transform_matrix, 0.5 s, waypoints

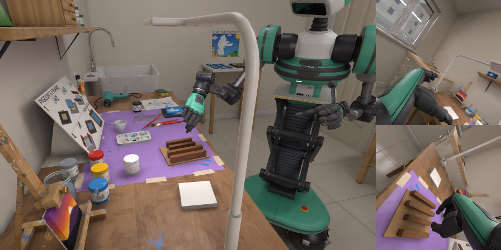R 574 -363 857, 28 -38 -88, 83 56 2, 11, tips 15 28 124, 15 65 125, 6 43 75, -10 40 66, -22 39 59. L 475 44 962, 65 -75 -12, -74 -58 -35, 96, tips 15 12 123, 21 -106 124, 4 -106 125, -13 -107 122, -28 -104 102. Base. Camera 1264 32 1223, -79 -46 -41, -50 87 1
right matrix: -0.483 0.829 0.281 0.574 0.738 0.559 -0.378 -0.363 -0.471 0.025 -0.882 0.857; gripper: 0.011; thumb: 0.015 0.028 0.124; index: 0.015 0.065 0.125; middle: 0.006 0.043 0.075; ring: -0.010 0.040 0.066; little: -0.022 0.039 0.059
left matrix: -0.195 -0.737 0.648 0.475 -0.317 -0.577 -0.752 0.044 0.928 -0.352 -0.121 0.962; gripper: 0.096; thumb: 0.015 0.012 0.123; index: 0.021 -0.106 0.124; middle: 0.004 -0.106 0.125; ring: -0.013 -0.107 0.122; little: -0.028 -0.104 0.102
base: 0.000 0.000 0.000

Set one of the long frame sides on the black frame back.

right matrix: -0.668 0.633 0.392 0.601 0.544 0.774 -0.322 -0.342 -0.507 -0.002 -0.862 0.816; middle: 0.006 0.043 0.074; little: -0.021 0.039 0.059
left matrix: -0.195 -0.737 0.647 0.475 -0.317 -0.577 -0.753 0.043 0.928 -0.352 -0.121 0.962
